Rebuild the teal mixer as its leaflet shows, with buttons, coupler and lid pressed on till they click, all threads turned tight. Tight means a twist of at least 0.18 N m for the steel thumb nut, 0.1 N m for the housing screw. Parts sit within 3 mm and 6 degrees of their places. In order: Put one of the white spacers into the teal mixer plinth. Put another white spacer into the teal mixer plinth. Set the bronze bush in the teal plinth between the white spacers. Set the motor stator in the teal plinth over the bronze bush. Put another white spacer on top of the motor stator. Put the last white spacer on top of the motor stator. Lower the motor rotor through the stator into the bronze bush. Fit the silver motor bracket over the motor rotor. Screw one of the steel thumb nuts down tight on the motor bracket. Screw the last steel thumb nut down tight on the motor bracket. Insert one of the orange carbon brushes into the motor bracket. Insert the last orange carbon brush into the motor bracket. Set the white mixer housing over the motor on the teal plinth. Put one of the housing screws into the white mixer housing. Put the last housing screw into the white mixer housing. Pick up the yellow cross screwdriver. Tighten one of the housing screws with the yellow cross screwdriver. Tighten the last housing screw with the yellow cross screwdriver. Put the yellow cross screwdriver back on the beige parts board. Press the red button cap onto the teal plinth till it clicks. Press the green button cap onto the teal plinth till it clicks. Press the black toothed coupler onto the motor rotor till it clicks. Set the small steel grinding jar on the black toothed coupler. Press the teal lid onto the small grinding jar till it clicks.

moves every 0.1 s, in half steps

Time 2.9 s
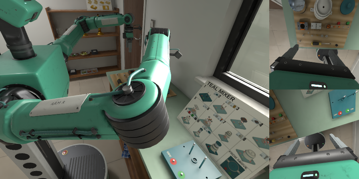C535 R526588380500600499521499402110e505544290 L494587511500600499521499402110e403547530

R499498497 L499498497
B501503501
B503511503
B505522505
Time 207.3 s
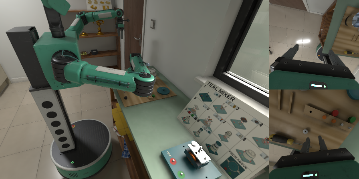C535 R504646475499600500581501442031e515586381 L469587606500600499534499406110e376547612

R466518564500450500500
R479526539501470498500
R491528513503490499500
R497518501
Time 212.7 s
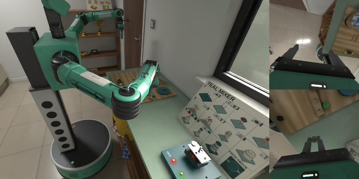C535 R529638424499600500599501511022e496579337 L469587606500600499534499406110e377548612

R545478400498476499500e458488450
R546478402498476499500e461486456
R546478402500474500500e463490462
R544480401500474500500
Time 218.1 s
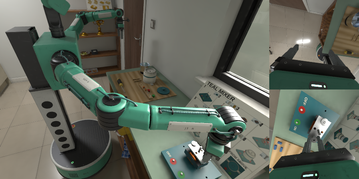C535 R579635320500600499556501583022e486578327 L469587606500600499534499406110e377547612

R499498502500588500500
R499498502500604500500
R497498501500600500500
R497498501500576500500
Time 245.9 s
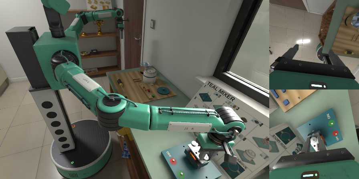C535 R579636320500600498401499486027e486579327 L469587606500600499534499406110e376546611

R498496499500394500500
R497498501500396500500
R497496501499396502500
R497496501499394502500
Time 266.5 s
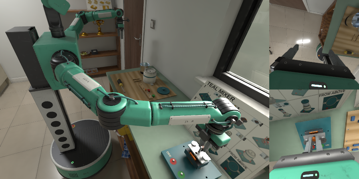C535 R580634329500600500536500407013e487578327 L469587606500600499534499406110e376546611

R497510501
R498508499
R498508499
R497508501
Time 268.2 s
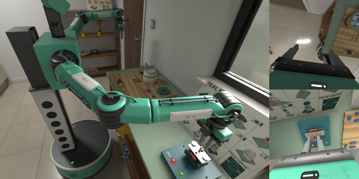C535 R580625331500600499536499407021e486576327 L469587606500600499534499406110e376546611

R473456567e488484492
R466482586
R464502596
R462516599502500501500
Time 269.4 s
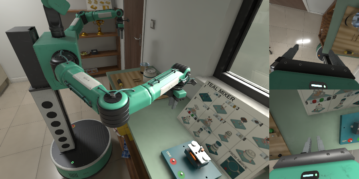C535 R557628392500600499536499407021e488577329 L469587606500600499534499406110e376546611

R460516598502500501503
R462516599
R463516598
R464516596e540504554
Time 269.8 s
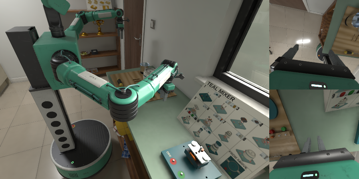C535 R549632414500600500536500407024e496579337 L469587606500600499534499406110e376546611

R464516596e540502558
R463516598e540506562
R463516598
R461516597
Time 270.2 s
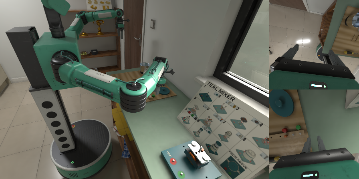C535 R541636435500600500536500407024e504580350 L469587606500600499534499406110e376546611

R461516597
R462516595
R464516596e530506580
R464518590
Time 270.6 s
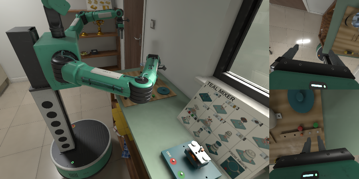C535 R533640457500600500536500407024e511582367 L469587606500600499534499406110e376546611

R468522578
R480528550
R492528521
R496522503
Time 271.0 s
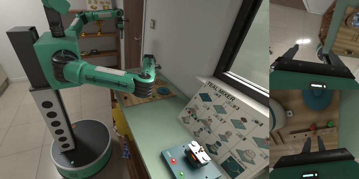C535 R529646469500600500536500407024e514586377 L469588607500600499534499406110e376546611

hold
hold
hold
hold
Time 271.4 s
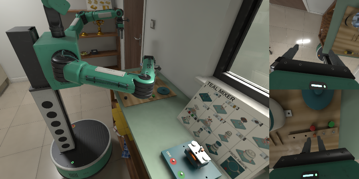C535 R529648469500600500536500407024e514586377 L469587606500600499534499406110e376546611

hold
R501498494
hold
hold
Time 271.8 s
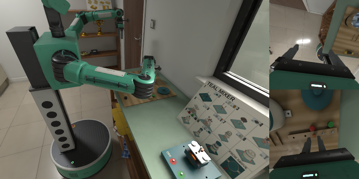C535 R529648469500600500536500407024e514586377 L469587606500600499534499406110e376546611

hold
R499500497
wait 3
R498516499
R498532499500502500500
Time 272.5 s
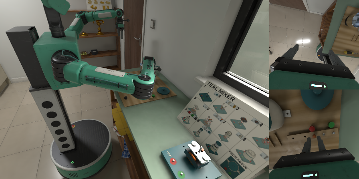C535 R529650469500600500536500407024e514587377 L469587606500600499534499406110e376546611

R499536497
R499528497
R499516497
hold
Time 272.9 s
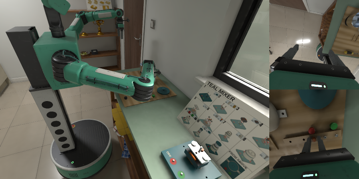C535 R529656469500600500535500406024e514590378 L469587606500600499534499406110e376546611

hold
R499496497501500498486
hold
R499498497500500500500
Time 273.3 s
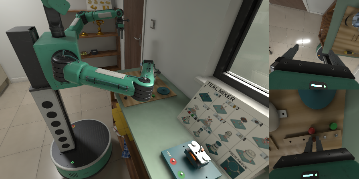C535 R529655469501600500535500406013e514590377 L469587606500600499534499406110e376546611

hold
R498496499
R498482499
R499466497e503482504
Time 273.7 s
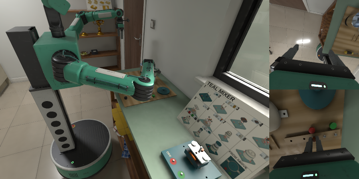C535 R529653469500600500535500406013e514590377 L469587606500600499534499406110e376546611

R499464497e503476499
R497470496e502486501
R496482498e501498503
Re501498503
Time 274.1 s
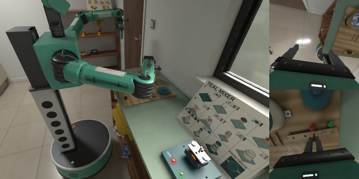C535 R529648469500600500535500406013e514586377 L469587606500600499534499406110e376546611

hold
hold
R504480484
R511464465
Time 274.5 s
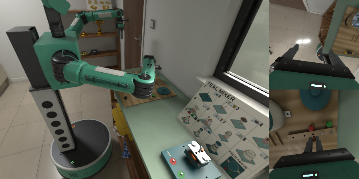C535 R530645467501600500536500407013e514585376 L469588606500600499534499406110e376546611

R519464436
R526474408
R531478397
R532480395e469482422
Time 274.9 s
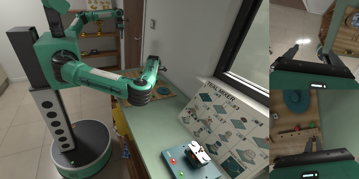C535 R536640447500600500535500407013e509583360 L469587606500600499534499406110e376546611

R531480397
R530478399
R529478396
R529480396
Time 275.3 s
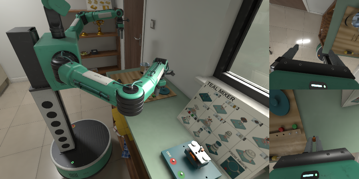C535 R543635425500600500535500406013e500580344 L469587606500600499534499406110e376547611

R531480397e463488448
R531478397e463488453
R530478399e464488455
R530480399
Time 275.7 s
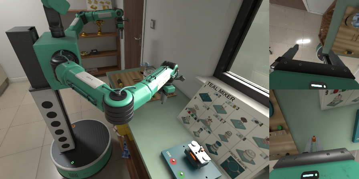C535 R550631402500600500535500406013e491577332 L469587606500600499534499406110e376546611

R530478399
R528478398
R528478398
R530478399
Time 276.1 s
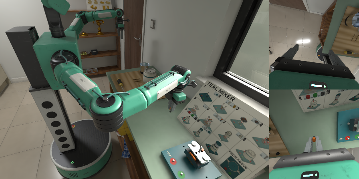C535 R557627380500600500535500406013e483577324 L469587606500600499534499406110e376546611

R530478399
R530480399
R530480399498498499500e490492493
R529478401e495490497
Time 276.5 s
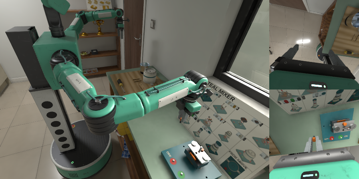C535 R564622357500600500536500407013e479576320 L469587606500600499534499406110e376546611

R527478400e498492499
R527480400e504498502
R529486401e509496509
R527502406e513496511
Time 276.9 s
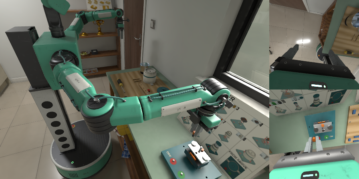C535 R571619335500600500536500407013e479575320 L469587606500600499534499406110e376546611

R519526429
R512550457
R505550480
R501536494
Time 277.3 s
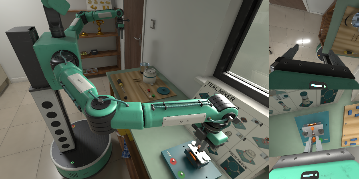C535 R573629326500600500536500407013e480576321 L469587606500600499534499406110e376546611

R497516501
hold
hold
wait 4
R498498504
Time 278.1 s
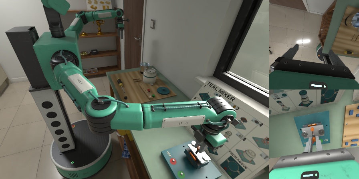C535 R573630326500600499536499407013e480577321 L469587606500600499534499406110e376546611

hold
R496498503
hold
hold
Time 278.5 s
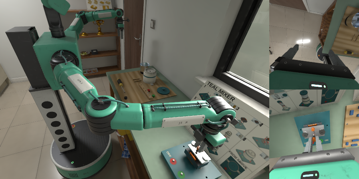C535 R573630327500600499536499407013e480577321 L469587606500600499534499406110e376546611

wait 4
R498500499500502500500
R496504498
R496508500
R497510501
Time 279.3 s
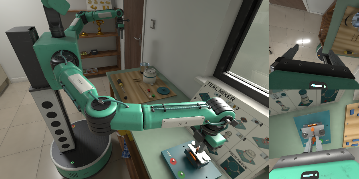C535 R573632327500600500535500406013e480577321 L469587606500600499534499406110e376546611

R497510501
R497508501
R497510501
R498510499
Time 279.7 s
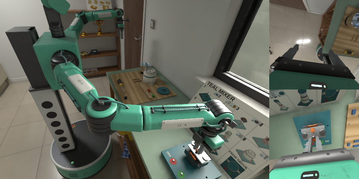C535 R573634327500600499535500406013e480578321 L469587606500600499534499406110e376546611

R498508499
R497508501
R497508501
R497504501
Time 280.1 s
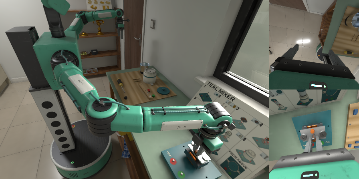C535 R573637327500600499535500407013e480579321 L469587606500600499534499406110e376546611

hold
hold
R497498501500500500510
R497498501500500500508
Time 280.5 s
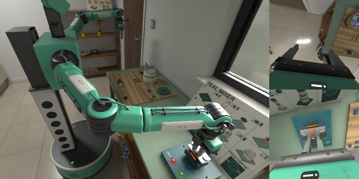C535 R573637327500600500535500406023e480579321 L469587606500600499534499406110e376546611

hold
hold
R498496499
R498478499
R496456503
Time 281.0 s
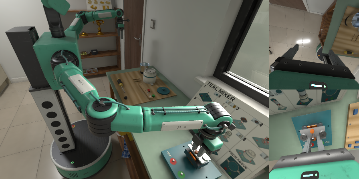C535 R573635327500600500535500407021e480578321 L469587606500600499534499406110e376546611

R493436514
R492426530500500500507
R487440558500504500500
R484464586500510500505e505486507
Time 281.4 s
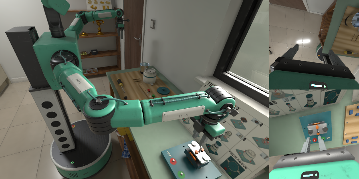C535 R572622334500600499534500406028e480576321 L469587606500600499534499406110e376546611

R481484600500512500500
R479496606500510500506
R479502606500510500500
R481500606502510501505
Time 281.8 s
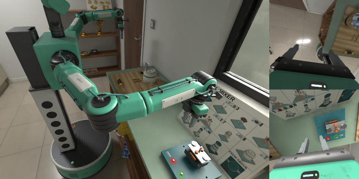C535 R568621357500600499526499403039e481575322 L469587606500600499534499406110e376546611

R479498606502510501500
R479500606502510501506
R479502606500510500500e531498531
R481500606500510500505e534496535
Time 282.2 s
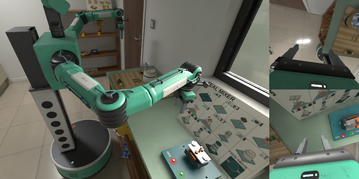C535 R564621380500600499518499402050e487575328 L469587606500600499534499406110e376546611

R479498606502510501500e538496541
R479500606502510501506e539500544
R480500604500510500500e540502549
R480502604500510500505e540496554
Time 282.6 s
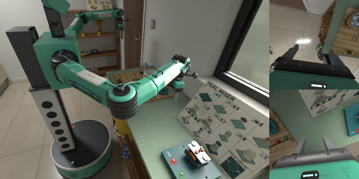C535 R560621404500600499511499401061e495575337 L469587606500600499534499406110e376546611

R480502604502510501500
R481498606502510501505
R479500606500510500500
R480502604501508498506
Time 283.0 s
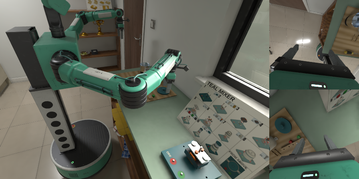C535 R556622427500600499503499400071e504575350 L469587606500600499534499406110e376546611

R480500604503508499500
R480500604502510501505e534498580
R480500604500510500500e531494582
R480500604501510498506e527496585
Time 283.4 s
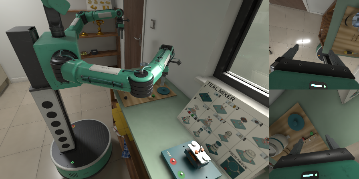C535 R552622451500600499496499400082e512574367 L469587606500600499534499406110e376546611

R478500603500510500500e523502588
R478500603500510500505e521500593 Le505492498
R480502604501510498500e515498595 Le509504500
R481500602503510499506e511502595
